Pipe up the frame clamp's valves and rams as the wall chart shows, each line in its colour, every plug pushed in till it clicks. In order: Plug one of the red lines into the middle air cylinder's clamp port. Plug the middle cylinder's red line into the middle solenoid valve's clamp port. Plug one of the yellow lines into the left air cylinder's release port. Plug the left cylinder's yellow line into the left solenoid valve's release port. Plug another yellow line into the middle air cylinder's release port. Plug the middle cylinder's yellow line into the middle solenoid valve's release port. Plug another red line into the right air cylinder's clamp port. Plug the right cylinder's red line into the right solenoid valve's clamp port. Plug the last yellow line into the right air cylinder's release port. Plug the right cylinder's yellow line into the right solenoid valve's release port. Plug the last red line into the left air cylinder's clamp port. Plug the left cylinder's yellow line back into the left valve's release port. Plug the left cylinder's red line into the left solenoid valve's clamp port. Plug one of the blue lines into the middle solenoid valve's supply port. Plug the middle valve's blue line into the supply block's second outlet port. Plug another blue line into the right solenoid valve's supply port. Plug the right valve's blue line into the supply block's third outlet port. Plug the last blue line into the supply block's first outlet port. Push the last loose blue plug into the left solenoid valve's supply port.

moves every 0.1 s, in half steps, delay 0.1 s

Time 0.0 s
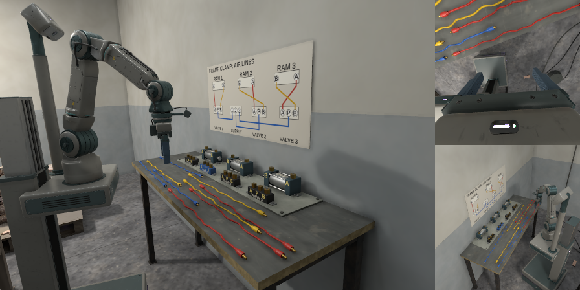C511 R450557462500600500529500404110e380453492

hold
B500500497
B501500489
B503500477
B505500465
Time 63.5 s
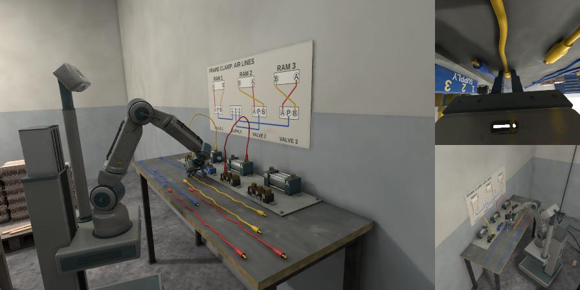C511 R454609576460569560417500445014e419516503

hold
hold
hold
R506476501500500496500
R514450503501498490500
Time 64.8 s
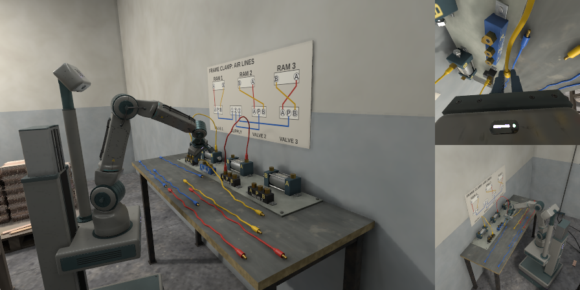C511 R467588580489580559444544430013e403510503

R547472515496478455500
R549476514493478455500
R552480515493478455500
R553482517491478456500
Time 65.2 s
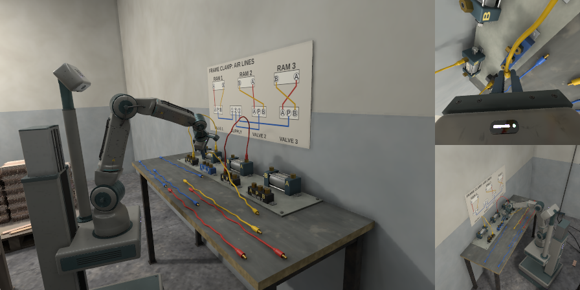C511 R477583583507583556474555421013e402509504

R553484517487478456500
R552484515487480456500
R553484514485478457500
R553486514481478458500
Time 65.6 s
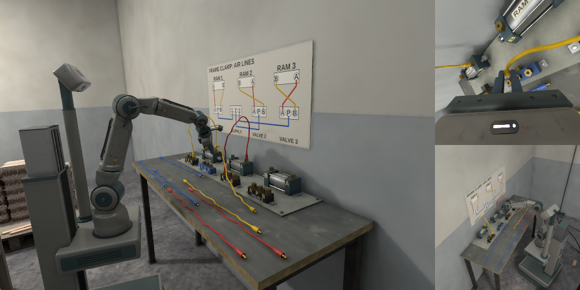C511 R488579587525582551506551414013e404510506

R553488517479480459500
R553488517479480459500
R554488515477480460500
R554486515476480461500
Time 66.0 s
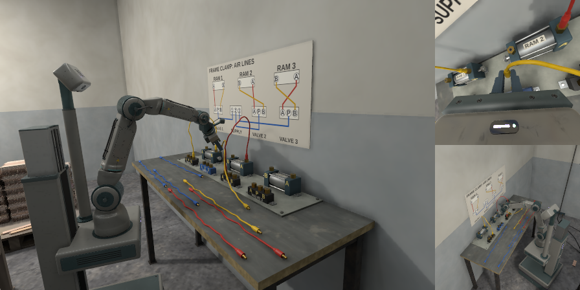C511 R500577590542579544533531411013e408512509

R552490515473482465500
R550492516475484468500
R548498520483490477500
R542502518490494487500
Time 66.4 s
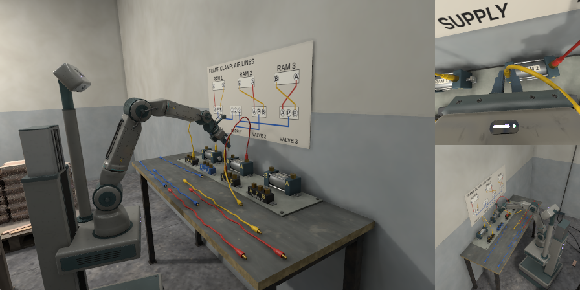C511 R511575594556574536549505413013e412514515

R525504510494498494500
hold
R499498498
hold
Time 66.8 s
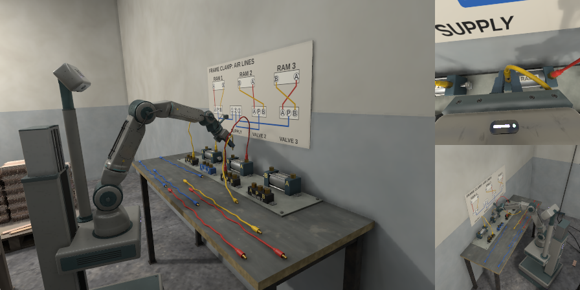C511 R516575596559573535551500414013e416517518

hold
hold
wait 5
R498514501
R497528499
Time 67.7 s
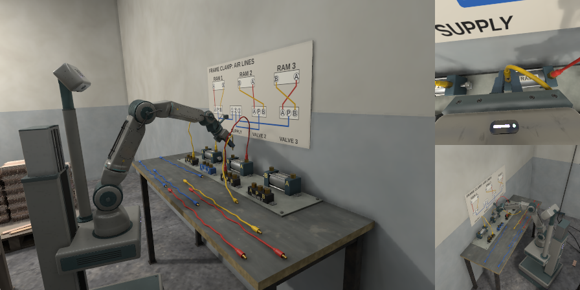C511 R516575596559573535551500414013e416517518

R497530499
R500522500
R501516502500498500500
R503514501
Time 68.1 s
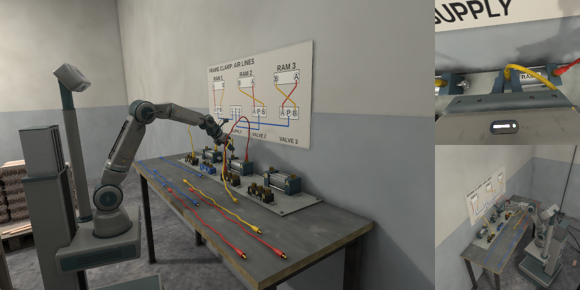C511 R515581596559573535551500414013e416517519

R500510500
R500510500
hold
hold
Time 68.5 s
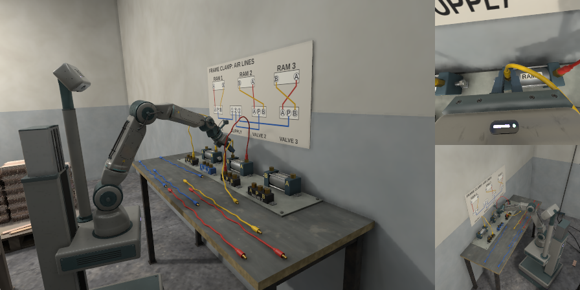C511 R515583596558573535551500414013e417517519

R500512500
R500520500
R500524500
R500524500
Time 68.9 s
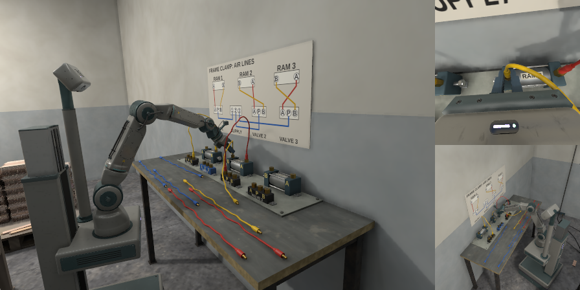C511 R515584596559573535551500414013e417517519

R502526499e512506500
Re512508500
R502512499
R501504502
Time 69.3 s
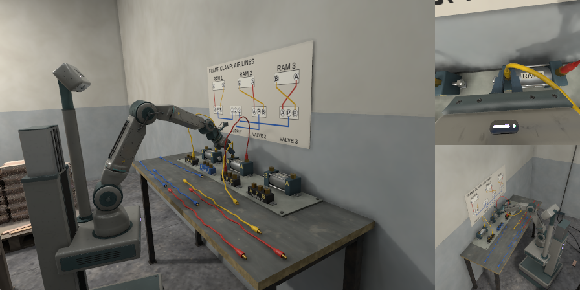C511 R515585596559572536551500414013e417518519

R501498502
R500494500
hold
hold
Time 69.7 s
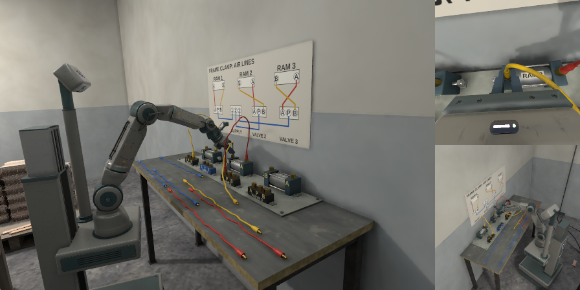C511 R515585596558573535551500414013e418518519

R500494500500500500510
hold
hold
hold
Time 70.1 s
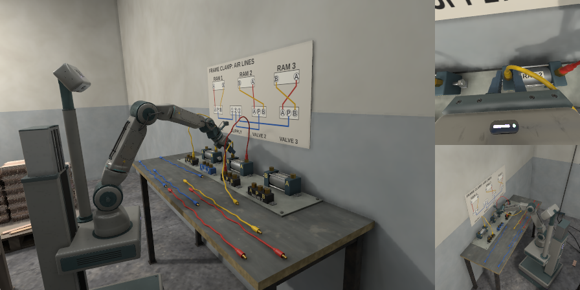C511 R515584596558573535551500414023e418518519

R487496491
R465486477
R436478462494498499500
R418482448483494499500
